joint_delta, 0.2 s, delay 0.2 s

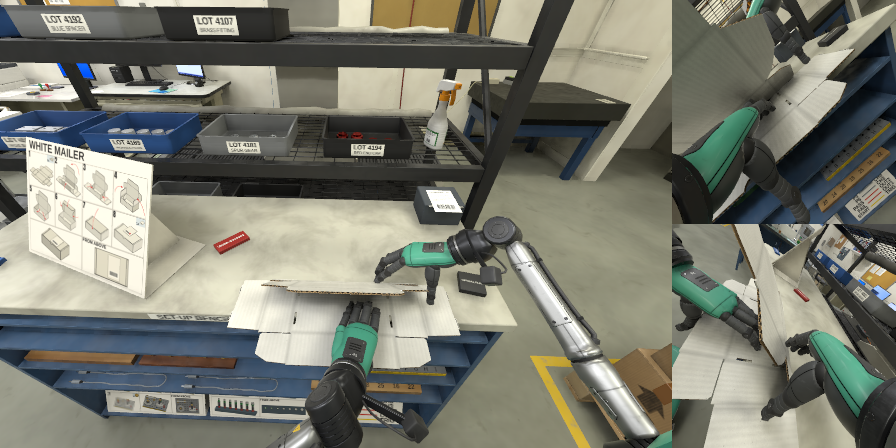R joints 12 33 0 104 74 -84 -45, 438 -213 242, -4 21 -98, 49 85 16, 96, tips 15 -12 123, 20 107 124, 4 106 126, -13 107 122, -28 105 102. L joints 12 16 -66 112 -26 -61 51, 350 -110 169, 31 -15 -94, -85 40 -34, 96, tips 15 37 106, 21 -129 107, 4 -131 107, -13 -131 105, -30 -124 85. Torso joints 322. Base. Head -8 36. Camera 108 -11 710, 77 -11 -63, -14 -99 1

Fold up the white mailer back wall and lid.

R487519474538452516462500t500500500i501494502m500500500r500500500l499500500 L508492504481545479479500t500499500i499508505m503529510r500500500l500499499 B500500500
